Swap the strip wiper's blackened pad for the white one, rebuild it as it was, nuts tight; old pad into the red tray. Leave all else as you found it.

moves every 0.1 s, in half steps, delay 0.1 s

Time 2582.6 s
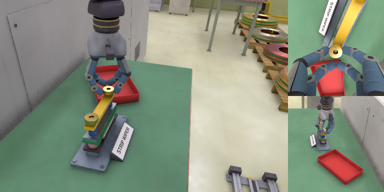C533 R482576379500600500410500456023t519480646i518520646m482507642r482492642e536458326

R485498490502386500500
R486500487502384502500
R490498485502384502500
R492500485500384500500i501487495
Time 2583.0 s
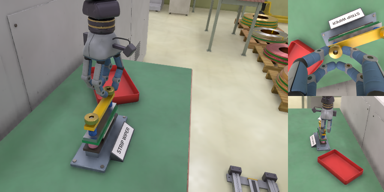C533 R479576377500600500469500405024t519480646i518520646m482507642r482492642e535458324

R498500482500384500500i501486495
R500500482500388502500i501486495
R502500486500406500500i502486495
R505500489502430500500i502486495
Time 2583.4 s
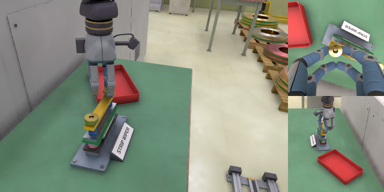C533 R479576374500600500542500409024t519480646i518520646m482507642r482492642e536457323

R501500492500460500500i502486495
R502498496500484500500i502486495
R500500500i502487495
Ri502486495
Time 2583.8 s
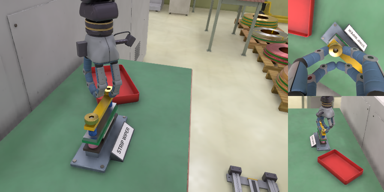C533 R479576373500600500558500419024t519480646i518520646m482507642r482492642e536457322

Rt499509497i502490497
R500500500500506500500t500503499i501496499
R500500502500514500500t500499500i500501500m500501500r500499500
R498500504500528500500
R497500506500544500500t500499500i500501500m500502500r500498500
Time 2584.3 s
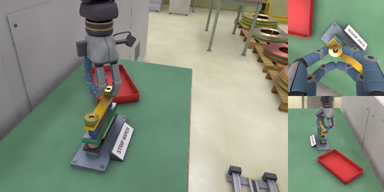C533 R479576373500600500552500415027t519478646i518521646m482507642r482492642e536457322

R497500510500574500500i500501500
R498500514498598500500t500497500i500503500m500503501r500497501
R500500516498612500500t500493500i500507500m500511503r500489503
R502500518498616500500i500506500m500515504r500485504
